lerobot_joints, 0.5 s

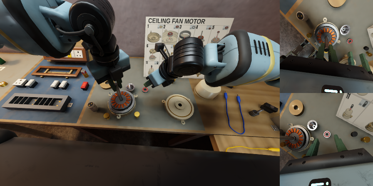R joints 121 33 -88 119 70 -70 -134, 492 -28 924, 36 35 -86, 69 -72 0, 50. L joints 136 33 -91 117 -76 91 -54, 418 107 970, 1 1 -100, 67 -74 0, 14. Torso joints 359. Base. Camera 203 5 1248, 56 4 -82, 6 -100 0
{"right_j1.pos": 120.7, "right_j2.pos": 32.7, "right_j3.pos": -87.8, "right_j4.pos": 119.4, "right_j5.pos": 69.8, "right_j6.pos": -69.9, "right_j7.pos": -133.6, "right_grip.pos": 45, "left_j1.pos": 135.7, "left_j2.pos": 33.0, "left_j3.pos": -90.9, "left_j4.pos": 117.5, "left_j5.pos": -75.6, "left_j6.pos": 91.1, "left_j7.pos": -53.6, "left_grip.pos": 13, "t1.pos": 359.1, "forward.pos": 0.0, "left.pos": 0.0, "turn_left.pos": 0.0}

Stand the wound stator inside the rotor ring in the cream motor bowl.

{"right_j1.pos": 121.0, "right_j2.pos": 32.8, "right_j3.pos": -87.6, "right_j4.pos": 119.6, "right_j5.pos": 70.0, "right_j6.pos": -70.1, "right_j7.pos": -133.5, "right_grip.pos": 45, "left_j1.pos": 135.5, "left_j2.pos": 33.0, "left_j3.pos": -92.0, "left_j4.pos": 118.1, "left_j5.pos": -76.5, "left_j6.pos": 90.0, "left_j7.pos": -53.3, "left_grip.pos": 0, "t1.pos": 357.0, "forward.pos": 0.0, "left.pos": 0.1, "turn_left.pos": 0.0}
